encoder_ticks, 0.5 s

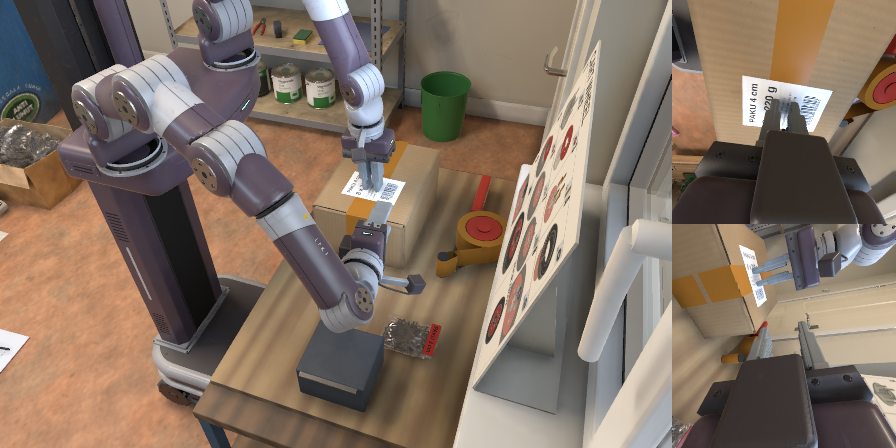R joints 19 65 31 42 -112 -100 -50, 523 -131 218, -7 99 -12, 1 12 99, 40. L joints -23 28 34 85 -4 28 116, 450 28 158, 8 0 -100, 100 -2 8, 14. Torso joints 747. Base. Camera 743 -815 896, -30 66 -69, 93 36 -6
2261,2793,2402,2521,776,913,1474,40,1782,2372,2438,3018,2001,2367,3365,14,747,0,0,2048

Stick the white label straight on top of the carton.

2260,2797,2398,2517,777,913,1478,40,1798,2431,2410,2953,2006,2398,3344,15,747,0,0,2048
